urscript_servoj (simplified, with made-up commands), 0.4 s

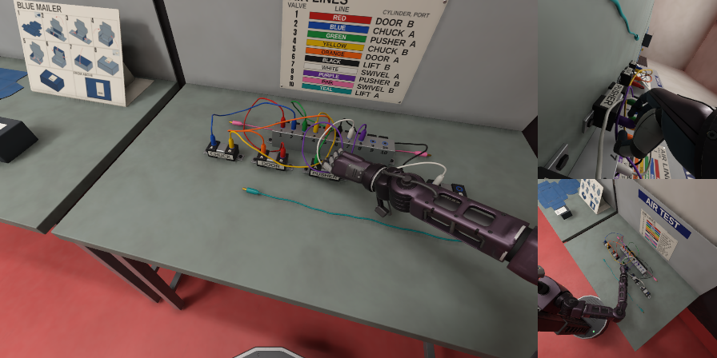R joints 49 57 -73 95 -37 -1 34, 596 -187 51, 91 -3 -41, 8 99 10, 15, tips 14 20 92, 14 59 92, 5 36 61, -8 34 53, -18 32 49. Torso joints 674. Base. Head 0 50. Camera 128 -3 531, 64 0 -77, 0 -100 0
servoj([0.8605, 1.0007, -1.2682, 1.6561, -0.6435, -0.0180, 0.5929])
rq_move(209)
set_thumb([0.014, 0.020, 0.092])
set_index([0.014, 0.059, 0.092])
set_middle([0.005, 0.036, 0.061])
set_ring([-0.008, 0.034, 0.053])
set_little([-0.018, 0.032, 0.049])
set_torso([0.674])
set_base([0.000, 0.000, 0.0000])
set_head([-0.0002, 0.8716])

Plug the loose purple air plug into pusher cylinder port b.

servoj([0.8708, 1.0209, -1.2869, 1.6888, -0.6368, -0.0360, 0.5965])
rq_move(208)
set_thumb([0.014, 0.020, 0.091])
set_index([0.014, 0.060, 0.092])
set_middle([0.005, 0.036, 0.063])
set_ring([-0.008, 0.035, 0.054])
set_little([-0.017, 0.033, 0.049])
set_base([0.000, 0.000, 0.0002])
set_head([0.0020, 0.8728])
